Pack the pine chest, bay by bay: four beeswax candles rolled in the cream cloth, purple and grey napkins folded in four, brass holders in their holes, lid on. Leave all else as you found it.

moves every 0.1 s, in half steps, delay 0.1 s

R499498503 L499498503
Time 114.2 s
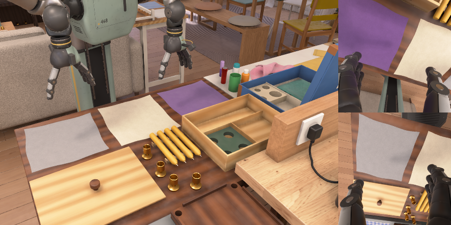C533 R415621477499600500569501572126t500425645i523574647m500574647r477574647e346530497 L504631532500600501431501428126t500576645i523426647m500426647r477426647e530536598

B500500494
B500500480
B500500462
B500500449
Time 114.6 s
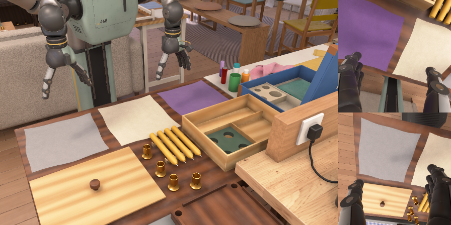C533 R409621477499600500572501569126t500425645i523574647m500574647r477574647e343530499 L501631529500600501428501431126t500576645i523426647m500426647r477426647e529536595

B500500443
B500500446
B500500459
B500500476
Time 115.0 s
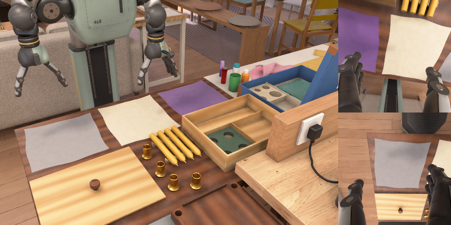C533 R387621480499600500582500557126t500425645i523574647m500574647r477574647e325530512 L486631516501600501418501443126t500576645i523426647m500426647r477426647e525536577

hold
hold
hold
hold
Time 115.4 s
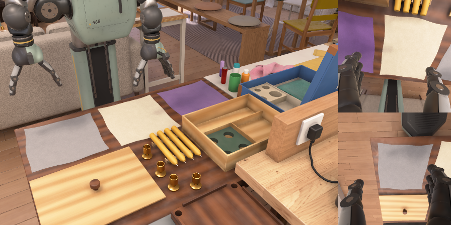C533 R384621480499600500584501554126t500425645i523574647m500574647r477574647e321529515 L484631514501600501416501445126t500576645i523426647m500426647r477426647e523536572

hold
L502498504500498500500t500496500i500504500m500504500r500504500
L505500504500496500500t500493500i500507500m500507500r500507500
L509500509500492500500t500490500i500510500m500510500r500510500
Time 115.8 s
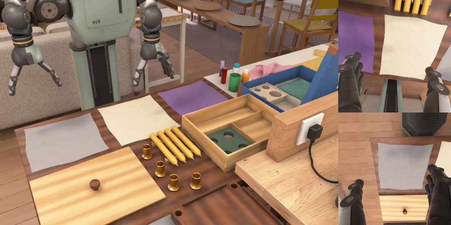C533 R384621480499600500584500554126t500425645i523574647m500574647r477574647e321530515 L484631514501600501417501445126t500574645i523428647m500428647r477428647e523536572

L511500512500486500500t500489500i500510500m500510500r500510500
L515500517500478500500t500490500i500510500m500510500r500510500
L519502520500472500500t500492500i500511500m500511500r500511500
L523504522500470500500t500494500i500511500m500511500r500511500e516496519
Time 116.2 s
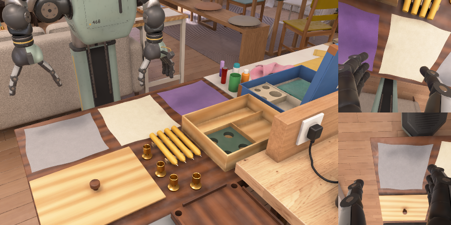C533 R384621480499600500584501554126t500425645i523574647m500574647r477574647e321530515 L486631516501600501425501434103t500562645i523441647m500441647r477441647e526536574

L523502524500468500500t500494500i500511500m500511500r500511500e511486521
L523500522498468501500t500494500i500511500m500511500r500511500e515492521
L523502522500468500500t500493499i500504500m500504500r500504500
L523504524500466500500t500492499i500504500m500504500r500504500
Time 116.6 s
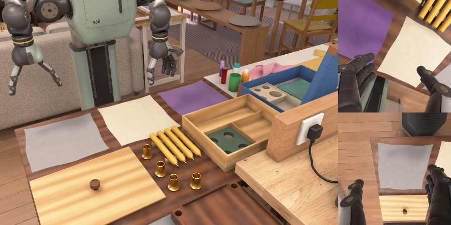C533 R384621480499600500584501554126t500425645i523574647m500574647r477574647e321530515 L491632520500600500441500420087t500556646i523452647m500452647r477452647e530535579

L523504524500466500500t500491500i500503500m500503500r500503500
L525502523500468500500t500499500i500502500m500502500r500502500
L523502522500468500500t500492500i500507499m500507499r500507499
L523502524500466500500t500499500i500501500m500501500r500501500
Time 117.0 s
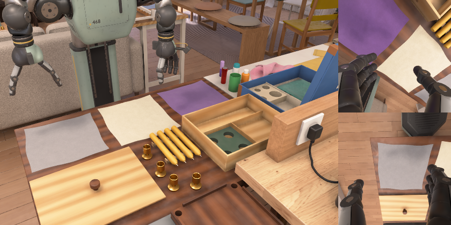C533 R384621480499600500584501554126t500425645i523574647m500574647r477574647e321530515 L496633525500600501466501406075t500549645i523456647m500456647r477456647e535537583

L523502522500468500500t500496500
L523502524500466500500
L523504524500466500500e511494521
L524504521500468500500e505482522
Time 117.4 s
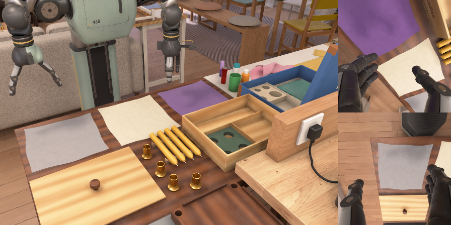C533 R384621480499600500584501554126t500425645i523574647m500574647r477574647e321530515 L501634530500600500491500400071t500546645i523458647m500458647r477458647e540539588

L523502522499468498500e507490523
L523502522500468500500
L525502523500468500500
L525502523500466500500
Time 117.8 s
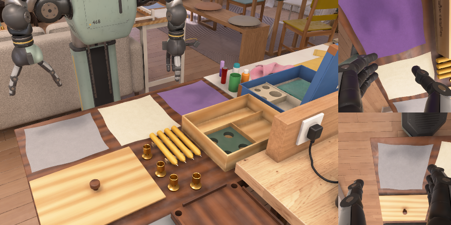C533 R384621480499600500584500554126t500425645i523574647m500574647r477574647e321530515 L506635534500600500516500401070t500545645i523458647m500458647r477458647e542537594

L523502524500466500500
L521502523500468500500
L520502521500472500500
L517502516500476500500
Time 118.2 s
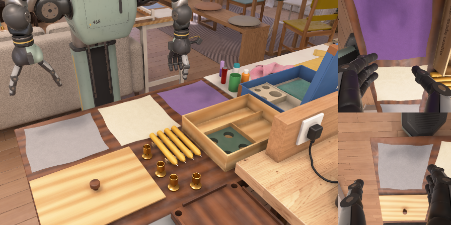C533 R384621480499600500584501554126t500425645i523574647m500574647r477574647e321530516 L511635539500600500540500408070t500545645i523458647m500458647r477458647e546539599

L513502512500482500500
L506500508500490500500
L503498505500496500500
L502498504
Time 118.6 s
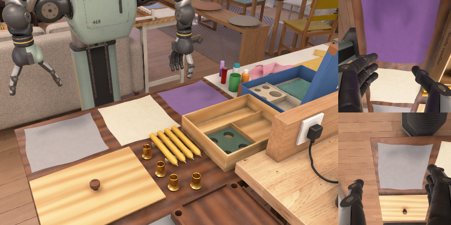C533 R384621480499600500584501554126t500425645i523574647m500574647r477574647e321530515 L514636541500600500550500413070t500545645i523458647m500458647r477458647e547541602

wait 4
L500498504
hold
hold
L499498503
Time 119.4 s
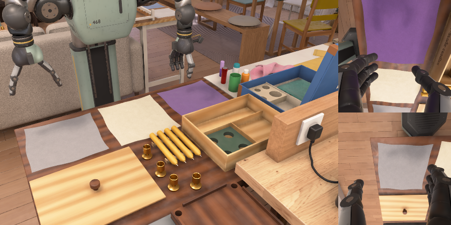C533 R384621480499600500584501554126t500425645i523574647m500574647r477574647e321530515 L514636541500600500550500413070t500545645i523458647m500458647r477458647e548541603

hold
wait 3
R497498499501504497500
R496500497502506495500
R494500496503508492500e484514504
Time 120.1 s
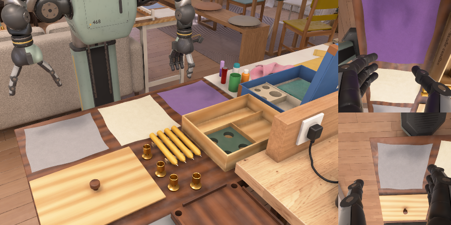C533 R384621480500600500584500554126t500425645i523574647m500574647r477574647e321530516 L514636541500600500550500413070t500545645i523458647m500458647r477458647e548541603

R492500493502512490500
R494502492503514487500e477522507
R494506492506514486500e475526508
R495508489507514483500e472534507
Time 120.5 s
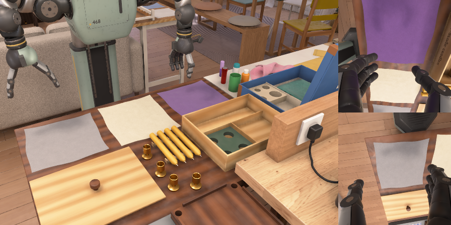C533 R383622478508600502588492546126t500425645i523574647m500574647r477574647e316535517 L514636541500600500550500413070t500545645i523458647m500458647r477458647e548541603

R495510489506516481500e471542506
R499512489508518480500
R504516491510516479500
R509520491511516477500
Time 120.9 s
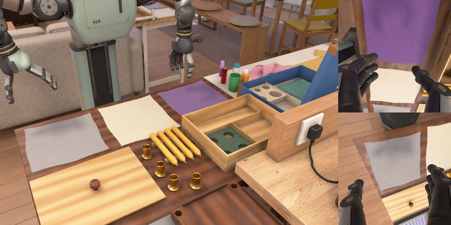C533 R382624476522597506591477534126t500425645i523574647m500574647r477574647e309544519 L514636541500600500550500413070t500545645i523458647m500458647r477458647e548541603

R515522490512516476500
R524524490514512475500e487568488
R534526492516510474500e491580482
R544530493516508474500e500584478
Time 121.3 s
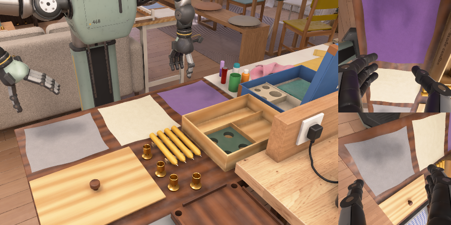C533 R387630473543589513587455519126t500425645i523574647m500574647r477574647e304558518 L514636541500600500550500413070t500545645i523458647m500458647r477458647e548541603

R554530495517506476500e511580472
R564528499517504476500e519578470
R574526500517500476500e528580463
R582520503516496478500e539566458
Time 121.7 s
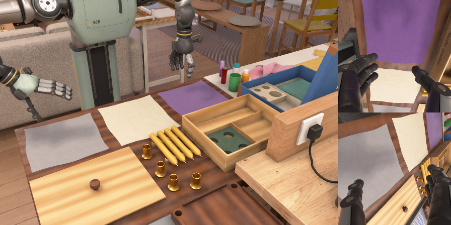C533 R399637471560577523577437508126t500425645i523574647m500574647r477574647e306575512 L514636541500600500550500413070t500545645i523458647m500458647r477458647e548541603

R595516506515494481500e551556450
R598514508512490485500e560550447
R600512512512488487500e569540445
R599506515511486490500e574526447
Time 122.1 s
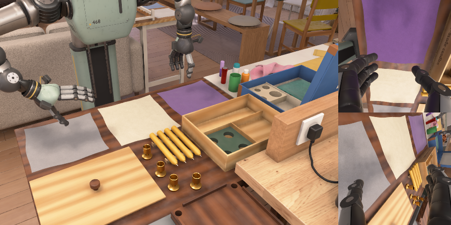C533 R420641472568565535568427505126t500425645i523574647m500574647r477574647e317588502 L514636541500600500550500413070t500545645i523458647m500458647r477458647e548541603

R598500517508484494500e582516445
R599498519504484498500e586502448
R595496519501484502500e587488451
R588494518497484504500e590478452
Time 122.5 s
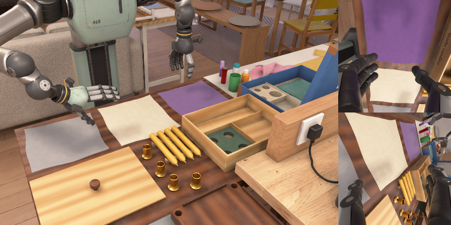C533 R442641476565560547564424509126t500425645i523574647m500574647r477574647e334592491 L514636541500600500550500413070t500545645i523458647m500458647r477458647e548541603

R581492515494484505500e588470462
R572492508491486509500e588462466
R564492503488488511500e586454470
R555492497486490512500e579446478
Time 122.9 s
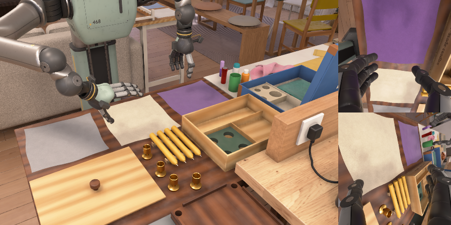C533 R457641478557564551566427518126t500425645i523574647m500574647r477574647e353585482 L514636541500600500550500413070t500545645i523458647m500458647r477458647e548541603

R548490489482492514500e577442483
R539488480480494514500e571440491
R532486475480496514500e565440496
R526482471480498513500e560444503
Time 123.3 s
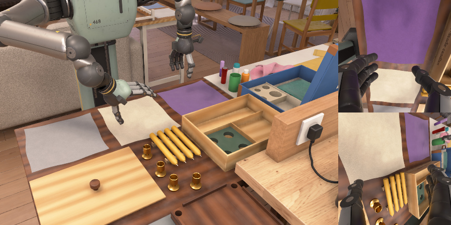C533 R469639474546577545572438532126t500425645i523574647m500574647r477574647e369573479 L514636541500600500550500413070t500545645i523458647m500458647r477458647e548541603

R521480467479500511500e556444508
R517478467479500511500e550444510
R512476467480500510500e544452511
R510476466480502510500e538458512
